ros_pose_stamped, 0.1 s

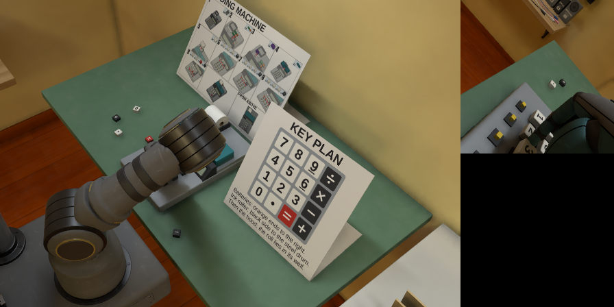R 341 225 62, 1 1 -100, -1 100 1, 7, tips 14 25 104, 13 51 105, 6 38 52. Base. Camera -51 -571 1101, 41 52 -75, 79 -61 1
pose: {position: {x: 0.3409, y: 0.2253, z: 0.0617}, orientation: {x: -0.005, y: 1.000, z: 0.005, w: 0.005}}
gripper: {position: 0.0067}
thumb: {thumb_x: 0.0136, thumb_y: 0.0253, thumb_z: 0.1040}
index: {index_x: 0.0130, index_y: 0.0509, index_z: 0.1055}
middle: {middle_x: 0.0057, middle_y: 0.0383, middle_z: 0.0525}
base: {forward: 0.0000, left: 0.0000, turn_left: 0.000}

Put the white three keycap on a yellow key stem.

pose: {position: {x: 0.3409, y: 0.2259, z: 0.0543}, orientation: {x: -0.008, y: 1.000, z: 0.011, w: 0.009}}
gripper: {position: 0.0000}
thumb: {thumb_x: 0.0146, thumb_y: 0.0352, thumb_z: 0.1010}
index: {index_x: 0.0149, index_y: 0.0412, index_z: 0.1022}
middle: {middle_x: 0.0057, middle_y: 0.0377, middle_z: 0.0531}
